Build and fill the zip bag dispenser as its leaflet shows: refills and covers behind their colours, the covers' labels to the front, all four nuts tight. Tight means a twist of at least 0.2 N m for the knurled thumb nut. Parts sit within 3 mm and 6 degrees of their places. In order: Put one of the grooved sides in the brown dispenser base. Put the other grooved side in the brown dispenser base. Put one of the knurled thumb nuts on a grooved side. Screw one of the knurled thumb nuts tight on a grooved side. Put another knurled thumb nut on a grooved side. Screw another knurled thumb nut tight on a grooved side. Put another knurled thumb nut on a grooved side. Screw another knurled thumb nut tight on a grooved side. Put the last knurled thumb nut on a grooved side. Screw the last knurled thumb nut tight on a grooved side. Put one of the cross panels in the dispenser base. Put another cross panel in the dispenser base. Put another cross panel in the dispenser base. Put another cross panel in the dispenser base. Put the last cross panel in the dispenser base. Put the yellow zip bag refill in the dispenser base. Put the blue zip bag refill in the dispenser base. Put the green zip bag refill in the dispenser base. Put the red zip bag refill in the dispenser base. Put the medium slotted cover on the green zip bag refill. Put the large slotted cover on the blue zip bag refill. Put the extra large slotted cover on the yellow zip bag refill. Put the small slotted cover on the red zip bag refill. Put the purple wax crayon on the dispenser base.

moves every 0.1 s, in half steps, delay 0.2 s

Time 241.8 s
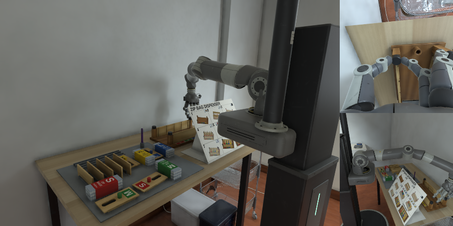C514 R540597631500600500542500409021t500477675i530606672m500522678r470606672e545509534

R494498498500582500500
R494500498500560500500
R494500498500534500500
hold
hold
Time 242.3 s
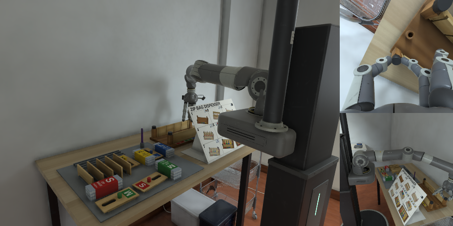C514 R540597630501600500469500405021t500477676i530606672m500521678r470606672e543512533

R496498499500496503500t500506498m500489496
R496498499500492503500t500502499i500501500m500496499r500501500
R498498499500482500500t500499500m500501500
R498500499500464500500t500498500m500502500
R497500500500436500500t500497500i500500501m500503500r500500501
